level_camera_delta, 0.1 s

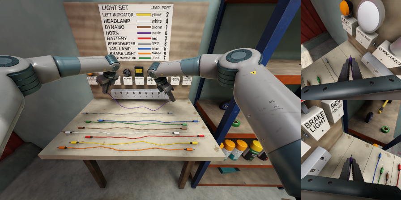R 157 357 607, 50 83 22, 35 4 -94, 11. L -325 317 654, -46 81 36, 55 -6 84, 11. Base. Camera 448, 0 51 86, 100 0 0

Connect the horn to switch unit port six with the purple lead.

R474502511503474503489 L528485503499526501490 B500500500
